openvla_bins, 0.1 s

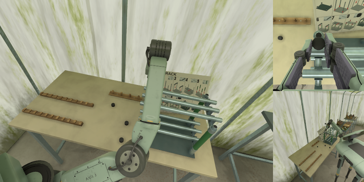R 87 -58 687, 3 33 94, 98 19 -10, 25. Base. Camera 781, 9 -71 -70

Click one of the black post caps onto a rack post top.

129 128 130 128 128 128 0 128 128 128
